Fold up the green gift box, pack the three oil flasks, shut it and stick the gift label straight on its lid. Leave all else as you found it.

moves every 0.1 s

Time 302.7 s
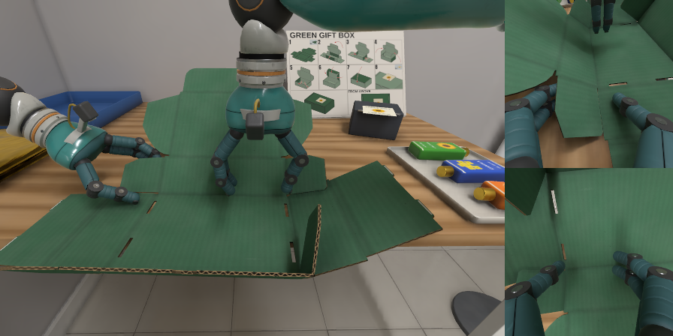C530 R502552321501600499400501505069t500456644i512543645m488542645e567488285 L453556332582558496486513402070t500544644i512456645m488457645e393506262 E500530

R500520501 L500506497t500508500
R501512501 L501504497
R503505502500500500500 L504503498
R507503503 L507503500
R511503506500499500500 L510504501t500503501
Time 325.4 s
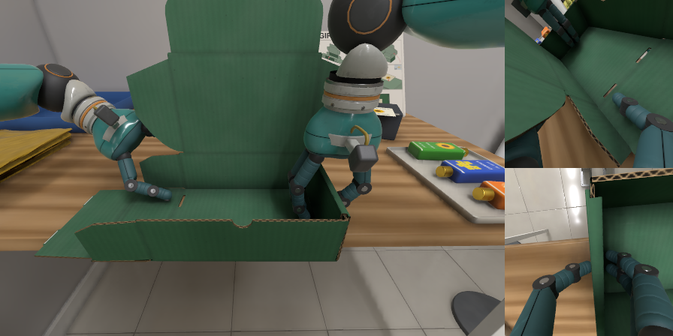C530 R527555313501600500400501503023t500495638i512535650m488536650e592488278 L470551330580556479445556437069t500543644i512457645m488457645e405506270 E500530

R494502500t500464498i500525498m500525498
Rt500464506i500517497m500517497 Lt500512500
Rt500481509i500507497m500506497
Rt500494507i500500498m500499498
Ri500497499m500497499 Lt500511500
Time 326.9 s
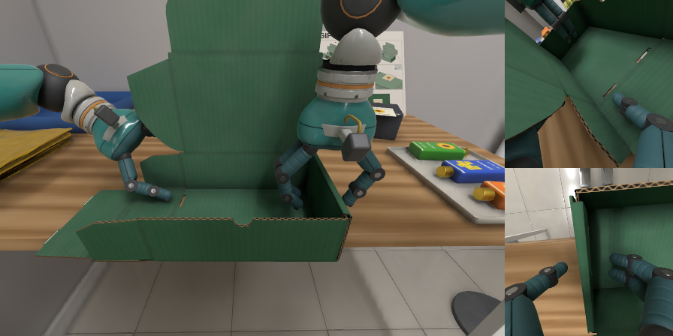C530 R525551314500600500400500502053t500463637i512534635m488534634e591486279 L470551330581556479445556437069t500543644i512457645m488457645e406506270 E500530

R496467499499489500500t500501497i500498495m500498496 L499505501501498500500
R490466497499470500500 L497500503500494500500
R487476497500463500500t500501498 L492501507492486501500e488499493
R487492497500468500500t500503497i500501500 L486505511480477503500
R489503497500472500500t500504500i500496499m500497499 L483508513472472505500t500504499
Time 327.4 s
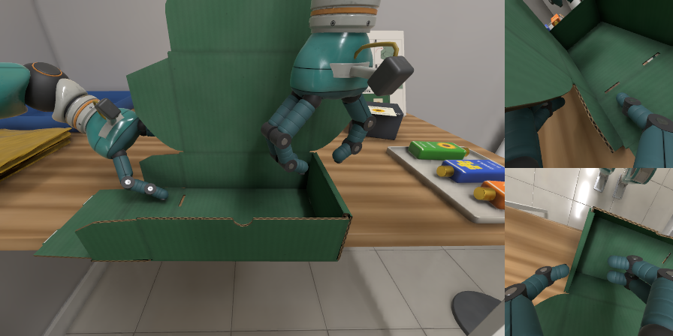C530 R520537312500600500409500458049t500466632i512532631m488532631e588477282 L468551333582556488458544420077t500551645i512457645m488457645e402506268 E500530

R490507498500473500500t500500499i500499500m500500501 L483508514471471505500t500499499
R493510498500480500500t500501500i500498500m500499500 L481504513479478505500t500494500
R497516499500491500500t500500497i500501500m500501500 L475502511491489505500t500493500
R500519499t500500498 L470499507499497506500
R500516500t500500499 L468498503501499507500t500497500
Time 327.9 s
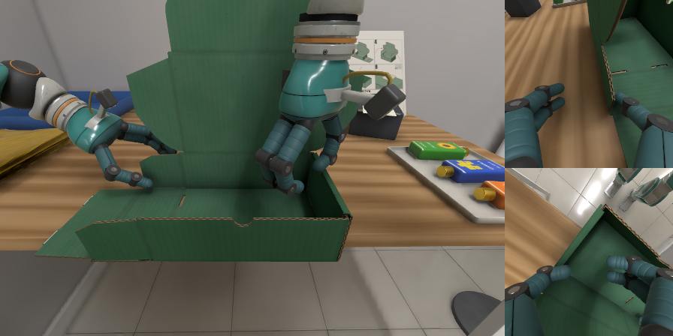C530 R517543311500600500425501434046t500468629i512531630m488531631e586481282 L455553339578562496484514402072t500546644i512457645m488457645e399502269 E500530

R500513500 L467496500501499509500
R501516499 L467495498501499510500e480485493
R501516499 L477495484500499507500e470489482
Rt500498504 L491498463499499502500
Rt500497505 L500499447497499498500
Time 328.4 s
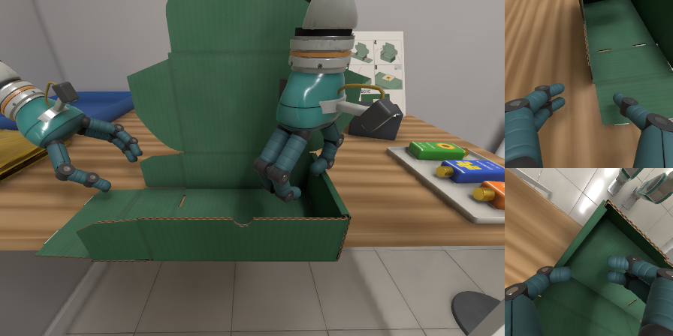C530 R517545312502600503425503434045t500469626i512531630m488531630e585481282 L442551332570571499485513402070t500545644i512457645m488457645e385497260 E500530

Rt500497506 L505500438496498496500
R501511498t500497507 L511501435495496495500
R501506498t500496507 L521502439494495495500e473493458
R502500499 L530502451493494496500
R502492499t500497505 L536501468494494497500
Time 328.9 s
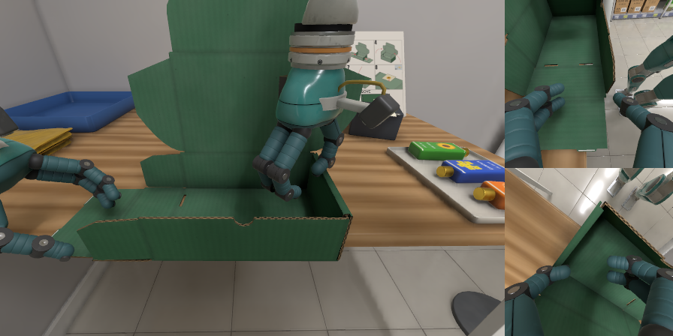C530 R517544312502600503425503434047t500467630i512531630m488531630e585481283 L448551301574567499493506400070t500545644i512457645m488457645e369495237 E500530

R498490501498505501500 L534500483495495497500
R484498504499518500500t500500499 L521499493497497498500
R475512504499529499500t500502497 L506501498
R477523504500535499500e475512504
R485526505501535500500t500502498
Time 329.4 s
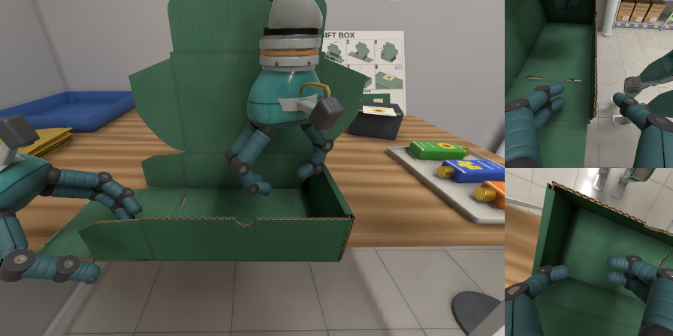C530 R509546313503600500406503466048t500467631i512531630m488531630e577483284 L459551294576565500500500400070t500545644i512457645m488457645e369497237 E500530

R495523505500529502500
R501518504500522503500
R502512502500513502500
R501506501500506501500
hold
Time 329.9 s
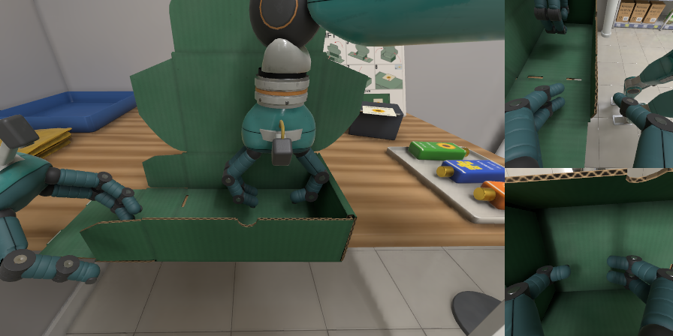C530 R508554315500600500400500501046t500468630i512531630m488531630e575489283 L459551294576564499499500400070t500545644i512457645m488457645e369497237 E500530

hold
Rt500500499
hold
hold
R501501499t500499500
hold
R500501499
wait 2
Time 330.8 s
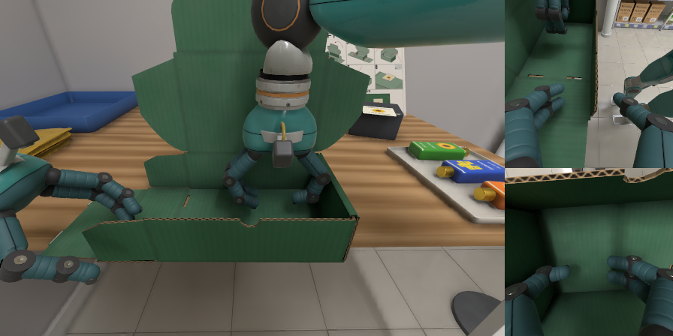C530 R508555314500600500400500501047t500467629i512531630m488531630e576489283 L459551294576564499499500400070t500545644i512457645m488457645e369497237 E500530

R504506499t500498504i500507508m500507508 L506506498t500496495i500506492m500506492
R508510499t500493512i500512515m500511515 L511511499t500491490i500512485m500512485
R507511499t500489514 L509508514t500488486i500512487m500512487
R502508500t500491510m500505506 L504502531t500490490i500510493m500510493
Rt500496504m500501502 L506499534i500508498m500508498
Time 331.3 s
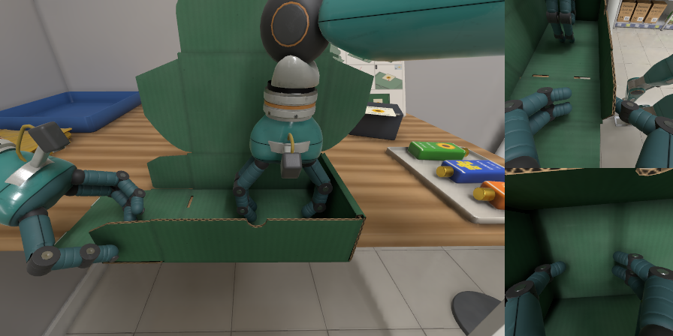C530 R510558314500600500400500501067t500458643i512543645m488542645e577490282 L462554300576564499499500400044t500532631i512471631m488471631e373501242 E500530

R500506500t500496502 L512499529500500501500t500500503i500505500
Rt500499499 L521499524500500507500t500507508i500501499m500501499
Rt500494501i500497500m500497500 L527500518500500514500t500499506i500504498m500504497
Rt500509500i500489499m500488499 L529501514500499517500t500494503i500504498m500504498e522485535
Rt500516499i500484498m500484498 L528502510500499516500t500491496i500507498m500507498e523485533
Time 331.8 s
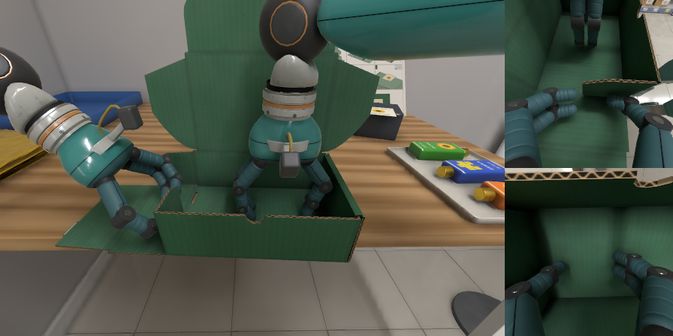C530 R510557315500600500400500501067t500458644i512541645m488542645e577490282 L471554311567574499499499400039t500533637i512477629m488477629e384499258 E500530

Rt500509500i500491499m500491499 L526502505500500515500t500493493i500506499m500506499
Rt500502501i500500501m500500501 L526503500500500513500t500495492i500505499m500505499
Rt500498501i500506501m500506501 L521501497501499508500t500498497i500495503m500495503
Rt500496502i500508501m500508501 L515500496t500499499i500494503m500494503
Rt500494501i500508501m500508501 L508500497
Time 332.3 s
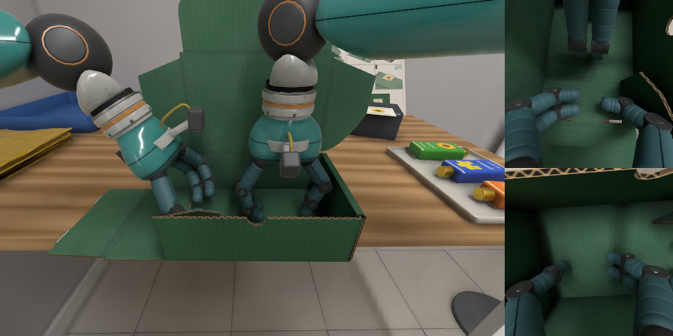C530 R510557314501600500400501501055t500461644i512533644m488533644e577490283 L484556312550587500499500400027t500523629i512479630m488479630e394496268 E500530

Rt500494501i500507501m500507501 L500501499t500501499
Rt500494501 L482500501500499498500
Rt500494501i500505501m500505501 L464499501500499496500t500501500
Rt500493501 L454498501501499495500
L453498503501498494500
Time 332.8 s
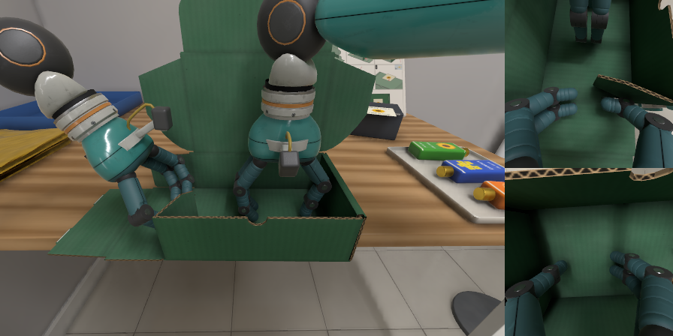C530 R510557314501600500400501501062t500459645i512539645m488539645e577490283 L472555312554584501501500400029t500524629i512477631m488477631e386495261 E500530

L454496505500498493500
Ri500503500m500503500 L456494507500498492500
L459491510501497490500
L463490514501497488500
L473493523501497488500e499505497
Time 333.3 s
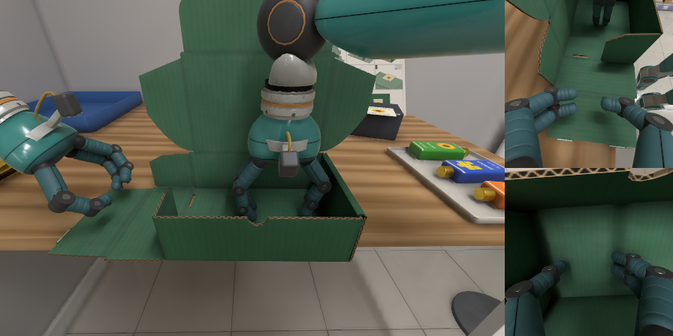C530 R510557314501600500400501501064t500459645i512540645m488540645e577490283 L449551317568574504506501400030t500524629i512477631m488477631e375495249 E500530

L484497530500497490500
Rt500494501 L493501532500498493500
L498502529501499496500
L500502519500499498500
L500501510
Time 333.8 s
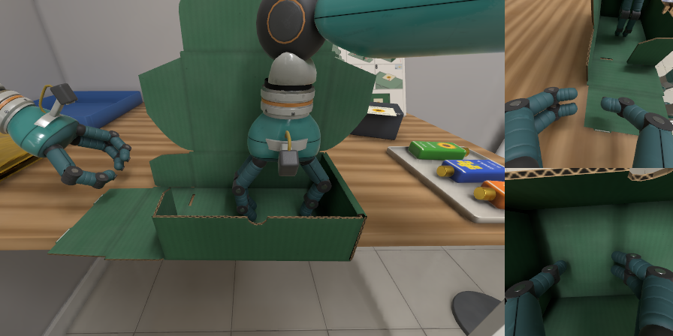C530 R510557314501600500400501501065t500459645i512541645m488541645e577490283 L445551331576565506509500400030t500524629i512477631m488477631e382499256 E500530

hold
L501501501
hold
hold
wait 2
L519501503
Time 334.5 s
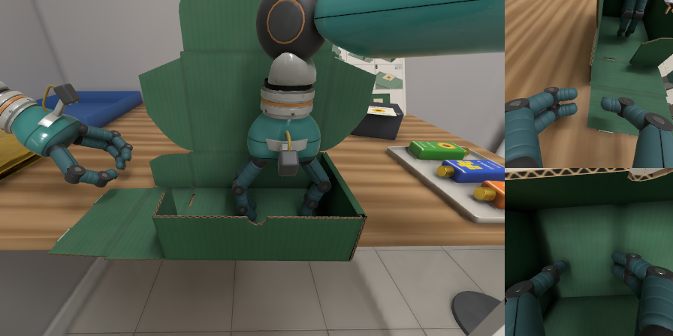C530 R510557314501600500400501501065t500459645i512541645m488541645e577490283 L445551332576565507509500400030t500524629i512477631m488477631e383499256 E500530

L537502504
L545501503
L541501499500501500500
L524501486500506500500e503500502
L506502472500511500500e493498493
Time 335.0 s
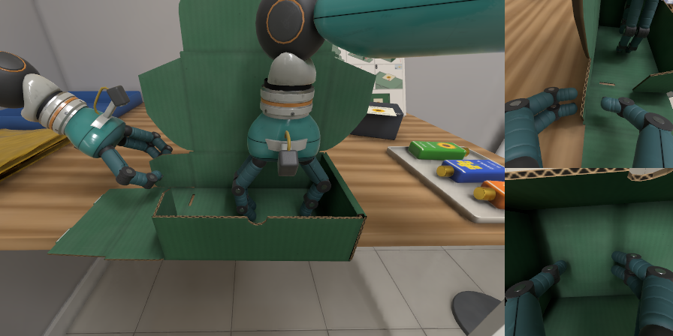C530 R510557314501600500400501501065t500459645i512541645m488541645e577490283 L464552330576565504505500400030t500524629i512477631m488477631e388501260 E500530

L501503469500514500500e493500493
L506505471500515501500e499501498
Rt500496500 L513505476500516507500
L519504480501515513500i500502499
L526505482502503516500
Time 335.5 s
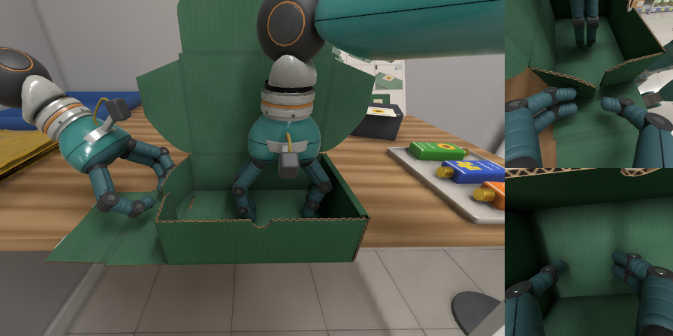C530 R510557314501600500400501501068t500456645i512541645m488541645e577490283 L468554315568572485478500402030t500524629i512476631m488477631e388499261 E500530

L531505485502490516500
Rt500497501 L532503491502484514500i500501500
L532502496501486512500
Rt500496501 L527502501500492508500t500500501
L520501504500497503500
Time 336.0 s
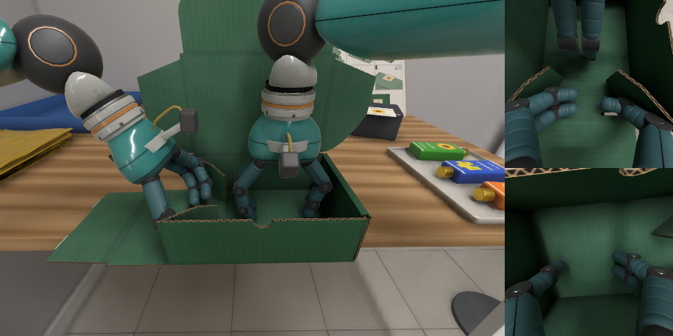C530 R510557314501600500400501501068t500456645i512541645m488541645e577490283 L483556311550587499498500400029t500524629i512478630m488477631e393495268 E500530

Rt500498500 L511501504
L501500502500500499500i500499501
L483495497500501495500
L465492493499503491500
L451494494499504487500i500499500
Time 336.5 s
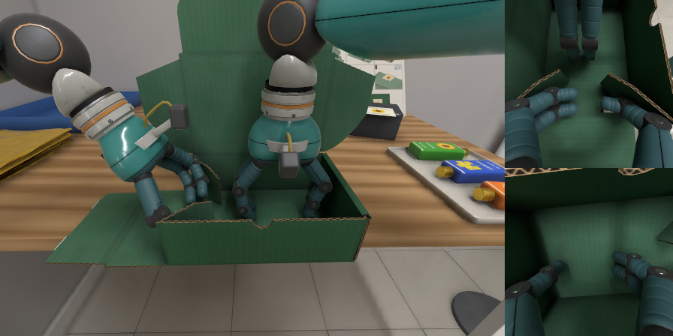C530 R510557314501600500400501501069t500456645i512541645m488541645e577490283 L478554310555583498496500400029t500524630i512478631m488477631e388495264 E500530

Rt500497501 L446497498499505485500
L449500498499506484500
L458503496499505485500e484508476
L473503497499504490500e491505486
L487502499500502495500e497503494
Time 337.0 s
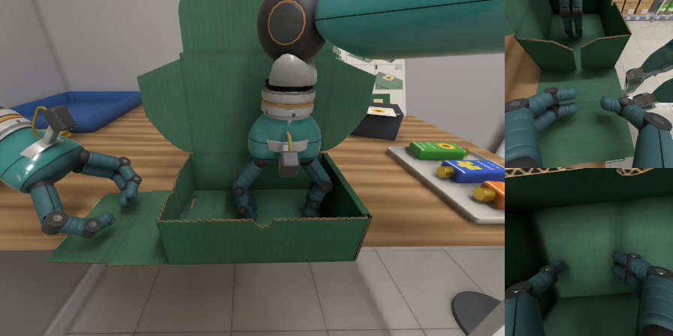C530 R510557314501600500400501501069t500455645i512541645m488541645e577490283 L455553308574566491487500401030t500524630i512477631m488477631e376498249 E500530

Rt500498500 L496501500500501498500
hold
Rt500499500
hold
Rt500498501 L500500500501502500500t500504500i500496500m500496500
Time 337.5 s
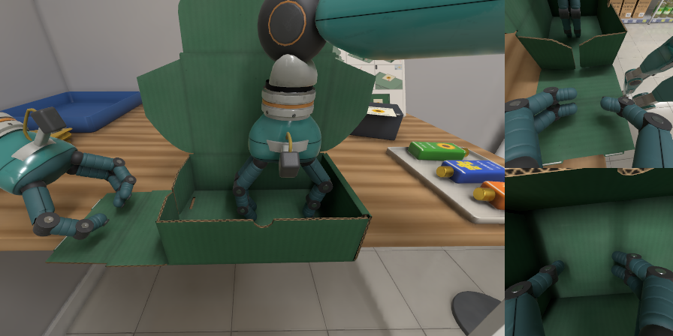C530 R510557314501600500400501501069t500455645i512541645m488541645e577490283 L454553307576565490487500401030t500524630i512477631m488477631e376498248 E500530

L495498498508510503500t500509501i500492500m500491500
L488497495516519506500t500508500
L483497492522526508500
L479499489526530508500
L477503488528532507500
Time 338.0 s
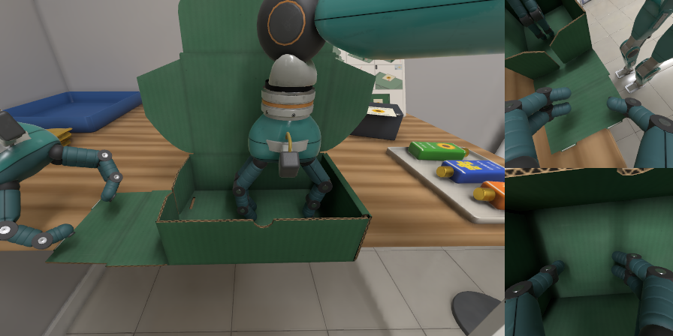C530 R510557314501600500400501501069t500455645i512541645m488541645e577490283 L447552304564575487451527417046t500533630i512469631m488469631e374495247 E500530

L478507486528533507500
L483512486529533506500e488491484
Rt500499500 L489516488529532505500
L497518490527529504500
L506517493523524503500
